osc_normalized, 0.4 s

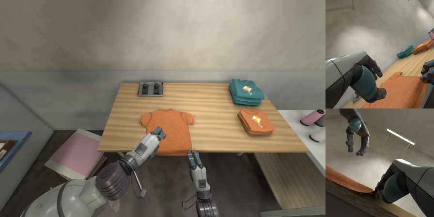R 461 -148 10, 98 13 -18, 18 3 98, 0, tips 20 46 154, 29 63 155, 7 60 154. L 474 17 124, 57 -33 -75, -62 43 -66, 37, tips 21 -29 153, 30 -86 155, 6 -86 155. Base. Head 0 48. Camera 188 0 673, 67 0 -74, 0 -100 0

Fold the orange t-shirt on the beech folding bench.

[0.001, 0.002, -0.003, 0.001, -0.005, 0.010, 1.00, 0.000, 0.000, 0.000, 0.000, 0.000, 0.000, 0.000, 0.000, 0.000, 0.319, -0.205, 0.072, 0.148, 0.217, -0.271, 0.38, 0.000, 0.000, 0.000, 0.000, 0.000, 0.000, 0.000, 0.000, 0.000, 0.000, 0.000, 0.000, 0.000, 0.000]
